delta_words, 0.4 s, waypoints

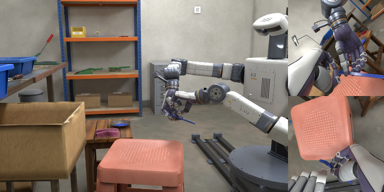R 134 322 1113, 35 42 -84, -49 84 22, 0, tips 15 39 124, 26 52 124, 5 52 126, -12 50 122, -27 50 109. L 121 299 1094, -54 82 19, 60 53 -60, 0, tips 17 -40 104, 19 -54 107, 6 -44 68, -10 -42 60, -21 -41 54. Camera 898, 0 20 98, 100 1 0

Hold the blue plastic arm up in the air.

R right 0t502529486i495487493m500488493r501498499l499501500 L left 8 down 14 away 3 cw 4 tipright 11 open 2t500505502i499494502m500500506r500501504l500501504
